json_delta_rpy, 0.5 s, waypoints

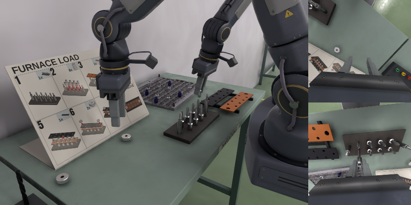R 385 -85 113, 21 -1 -98, 9 100 1, 16. L 460 291 146, 0 0 -100, -40 92 0, 44. Base. Camera 100 716 418, 47 -79 -39, -86 -51 -1

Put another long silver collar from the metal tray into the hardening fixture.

{"right": {"position": {"x": 1.2, "y": -1.0, "z": -15.3}, "rotation": {"roll": -0.3, "pitch": 0.3, "yaw": 0.0}, "grip": 0.00}, "left": {"position": {"x": -0.3, "y": 0.4, "z": 0.0}}, "base": {"forward": 0.3, "left": -0.3, "turn_left": 0.0}}
